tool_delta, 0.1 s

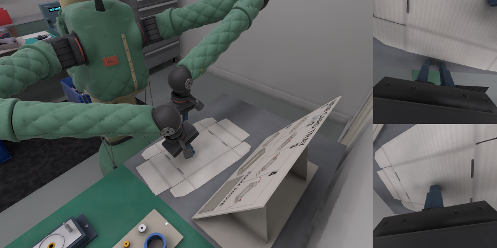R 7 570 509, 34 91 25, -72 42 -55, 0. L -29 570 655, -2 100 2, -78 0 -62, 25. Base. Camera 585, -1 66 76, 100 2 0

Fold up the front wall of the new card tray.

R500504509500500500501 L500500505500500500500 B500500500
